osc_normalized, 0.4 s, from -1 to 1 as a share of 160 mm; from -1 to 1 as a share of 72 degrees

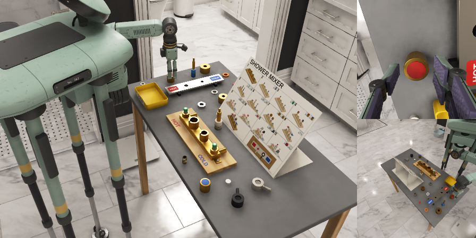R 661 122 55, 0 -1 -100, -51 -86 1, 50. Base. Camera -396 -980 1022, 55 54 -64, 70 -71 0

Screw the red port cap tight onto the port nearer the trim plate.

[0.000, -0.001, -0.107, 0.000, 0.000, 0.000, 0.19, 0.000, 0.000, 0.000]
